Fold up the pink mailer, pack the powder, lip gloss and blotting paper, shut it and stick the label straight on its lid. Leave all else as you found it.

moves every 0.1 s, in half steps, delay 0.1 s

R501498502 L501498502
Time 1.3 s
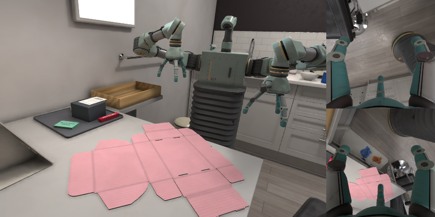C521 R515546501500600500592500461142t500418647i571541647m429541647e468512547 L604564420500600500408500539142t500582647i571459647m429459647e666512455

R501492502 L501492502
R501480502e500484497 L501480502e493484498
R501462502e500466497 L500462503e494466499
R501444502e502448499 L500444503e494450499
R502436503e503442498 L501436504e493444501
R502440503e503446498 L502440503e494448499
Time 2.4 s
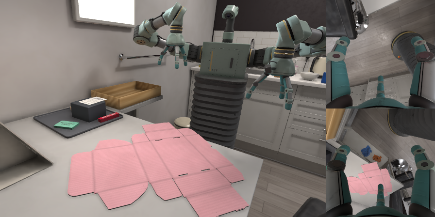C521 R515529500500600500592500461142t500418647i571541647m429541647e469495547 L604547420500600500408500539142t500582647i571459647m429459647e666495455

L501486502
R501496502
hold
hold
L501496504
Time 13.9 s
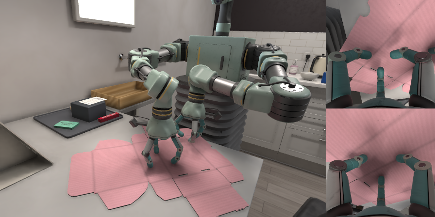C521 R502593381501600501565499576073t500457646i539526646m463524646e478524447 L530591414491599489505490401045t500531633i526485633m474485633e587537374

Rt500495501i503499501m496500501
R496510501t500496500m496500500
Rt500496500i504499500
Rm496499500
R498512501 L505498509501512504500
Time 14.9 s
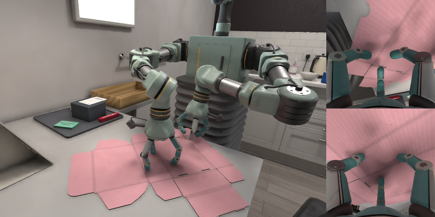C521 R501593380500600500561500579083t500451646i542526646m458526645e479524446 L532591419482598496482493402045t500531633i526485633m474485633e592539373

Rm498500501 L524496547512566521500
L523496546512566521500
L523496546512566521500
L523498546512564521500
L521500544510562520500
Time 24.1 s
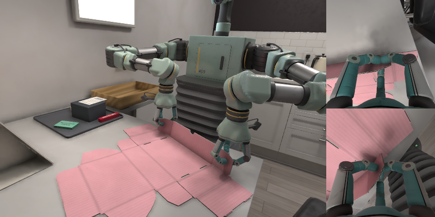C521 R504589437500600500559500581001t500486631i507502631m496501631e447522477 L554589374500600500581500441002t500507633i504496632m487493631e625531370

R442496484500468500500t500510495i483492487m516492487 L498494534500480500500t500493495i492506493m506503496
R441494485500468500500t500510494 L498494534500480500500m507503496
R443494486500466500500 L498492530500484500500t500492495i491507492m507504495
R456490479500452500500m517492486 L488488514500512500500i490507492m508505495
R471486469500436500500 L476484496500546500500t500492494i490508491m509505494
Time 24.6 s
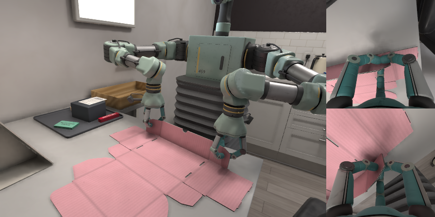C521 R491588433500600500538500593001t500486632i506502633m496501632e444517483 L554588381499600500588500453002t500507632i504496632m487492631e623532370

R485480461500422500500m517492485 L465480484500572500500t500492493i489508490m509505493
R497480457500418500500 L458480485500582500500t500491493m510505493
R505482458500416500500 L457482493500584500500i488509489m511505493
R513484457500416500500t500511493i482492485m517491485 L454484503500584500500t500490492i487509488m511505492
R519486460500416497500 L455486510503582500500t500489492i486509487m512506492
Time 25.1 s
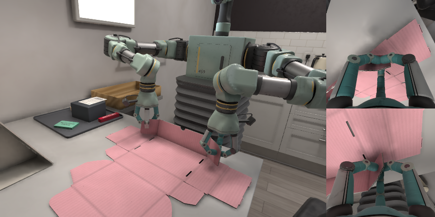C521 R487585425500600500486500599000t500486632i506502633m496501632e446511479 L547585379500600500560500420001t500506632i504497632m488494631e617528369

R526490462501418494500 L453488514504582499500t500488491i485509486m512506491
R532494466504418489500 L456492521512582499500i484509486
R536498472506418485500 L460496526516582498500m512507491
R542500475507420482500 L463498531519580498500
R544502481506420478500 L467502536523580500500i483509485
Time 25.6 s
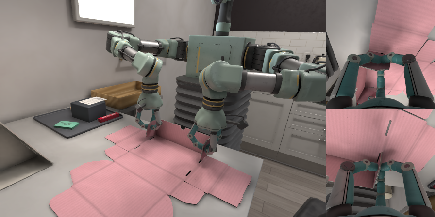C521 R492584417504600504432500573000t500486632i507501633m497503633e451507471 L538584382502600505503505400001t500506633i505498633m489494630e606523368

R546506487504420476500 L473504541524580502500
R546508495503420475500 L480508543524580504500m513507490
R547512502500420474500m516489485 L488510547525580506500
R545512506502426476500t500512491 L491512545523574507500
R533510507501446482500 L496508534516552505500t500487490
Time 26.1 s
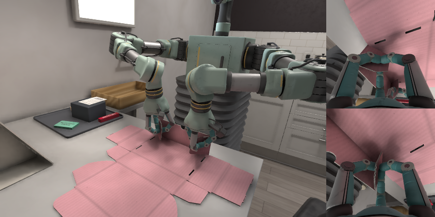C521 R501585414515598513403512523001t500486633i507501633m498503633e456509464 L533585389508598519448520417001t500506633i506498633m490491631e598522369

R519504505 L497504520510528503500
hold
Lt500491493i487506490m504511493
Lt500496497i492502495m499507498
Lt500499499i496500498m496506500
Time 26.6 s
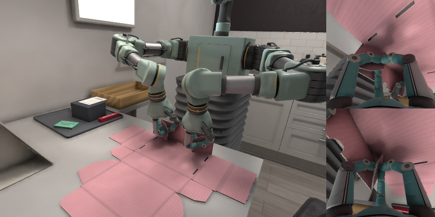C521 R505587415519597518402520500001t500486633i507501633m498503633e458511462 L533587393512596524430525433002t500507633i506498633m493488631e595522369

Lt500499498i496499498
hold
hold
hold
hold
R501498504500502500500 L500498503499498498500t500498498i497499498
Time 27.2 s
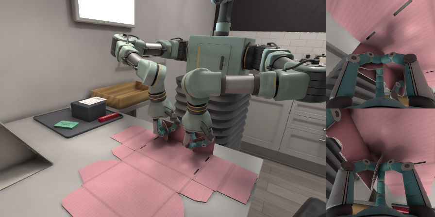C521 R505587414519597517402520500001t500486633i507501633m498503633e458511462 L533586393511596524429525434004t500509633i506498633m488490633e595522369

R497496502500512503500 L502496499496488498500
R490492503501526507500 L504492492492474499500
R478486502498548514500 L507486482485452497500
R470482503499564518500 L509484473481434495500
R463482508497576522500 L516482468478424494500t500499499
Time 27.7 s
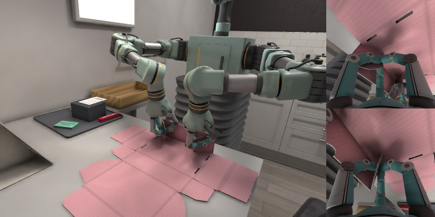C521 R503586414517598514403514517001t500486633i507501633m498502633e457510463 L533585391509598520442522421004t500509632i506497632m488491632e597522369

R461484512497578522500t500509494i485494489m513492489 L520484467476422496500i497499499
R467488513496566518500t500503498i494498497m505497497 L520486474480434497500t500500499i499497499
R474490512497550512500t500499500i500501500m500501500 L518490481484450499500t500505500i504494500m501502500
R481494512497536510500t500498500i501501500m498501500 L516494488490464500500t500507500i507493500
R486494511498530507500t500499500i499500499m500500499e488508514 L513496490493470501500t500508500i508493501m499501500
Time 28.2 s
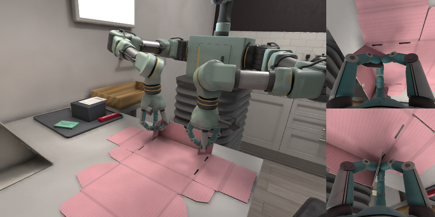C521 R496583416508599506420503560003t500485633i509501634m497503634e453507469 L536583385504600509486510401008t500512632i508495632m488492632e603521368

R487496513498526507500t500499500i500500499m500500499 L512496493493474501500t500505500i507495501
R489496511498526507500t500496500i502502499m497501499 L512496493493476501500t500504500i507497501m496499500
R489496511498524507500t500491500i507506499m489506499 L512496493493476501500i503499500
R489494511496524505500t500497499i503505499m492504499 L512492493493476501500t500503500i503499500m496498500
R493478510498516504500t500496500i506506500m490505500 L510474497496482501500i501500500m497498500
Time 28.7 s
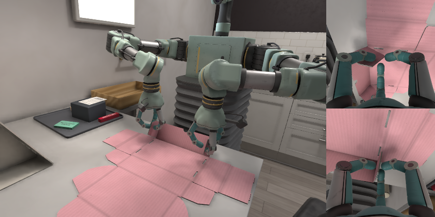C521 R493583418504600503434500575016t500478633i513505633m490507633e451507471 L539583382502600505506505400022t500519632i517489633m485492632e607522368

R499460508t500499500i504504500 L506452501498492501500t500504500i502499500m496497500
R501448504t500499500i505504500m494503500 L499440496498506501500m497498500
R496448501500504500500i504503500m496502500 L492446483500520503500i503499500m497498500
R474462480499516498500m497502500 L480466455499542506500
R448478459498534494500t500498500i503502500m497502500 L468486429500562510500t500503500i503499500m497498500
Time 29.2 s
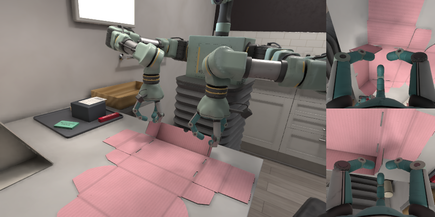C521 R492575418503600502438500579029t500477633i519511633m481511633e450503473 L539574380500600503505503400031t500523632i520488633m480489632e608517368

R429494441497546492500m497501500 L460502412499576511500
R417506432497552492500t500497500i503502500m497501500 L456512407498580514500t500503501i503499500m497498500
R416520434497554492500t500497500i503502500m497501500 L460524409498582514500i502499500
R418534437497556492500t500497500i503502500m497502500 L467538414498582514500t500503500i503498500m497498500
R422552444495556491500t500497500i503502500m497502500 L474552421497582512500m498499500
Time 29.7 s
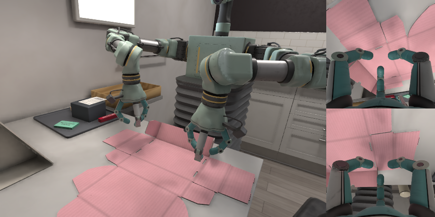C521 R476575405508600499469504595037t500473633i523513633m477513633e450505473 L530576361494600505452502412039t500527633i524487633m476486632e605514368

R428566452494556492500t500497500m497502500 L478564426495582514500t500503500i503498500m497499500
R430578458495554494500t500497500i503501500 L479572427497582515500m498499500
R435576465495552494500i502501500 L481572433498578514500t500502500
R454554477498536497500 L489550453497556510500t500501500
R477526490
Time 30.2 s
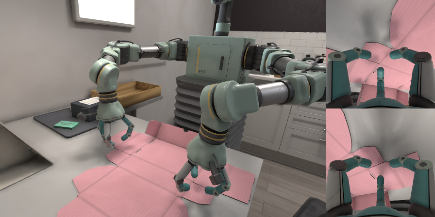C521 R461590395513599492509507599045t500469633i527515633m474515633e452517470 L525590346488599510412494454046t500531633i527484633m473485633e597521369

R494506499498506501500 L499504496497512502500
hold
hold
hold
R511508491500492500500 L514506512500494500500
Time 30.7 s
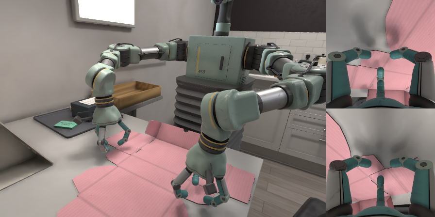C521 R459592394512599491514508599046t500469633i527515633m474515633e452520469 L525592344488599510408492462046t500531633i527484633m473485633e595523369

R523518480500486500500 L529514518500488500500
R530522477500482500500 L541520524500484500500
R528518478500486500500 L541518524500484500500
R523510484500490500500 L524512522500488500500
R518504491 L506506518
